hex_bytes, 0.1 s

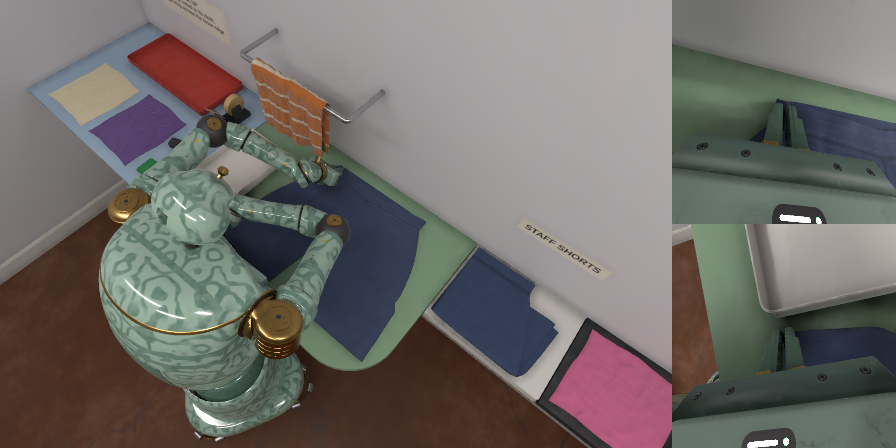R -371 1109 670, -39 87 31, 66 2 75, 6. L 3 1110 876, 51 64 58, 75 0 -66, 6. Base. Camera 1129, 0 86 51, 100 1 0

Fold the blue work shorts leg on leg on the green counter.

81380079481F805813EEB8178027EE80E7F9814F16800800800
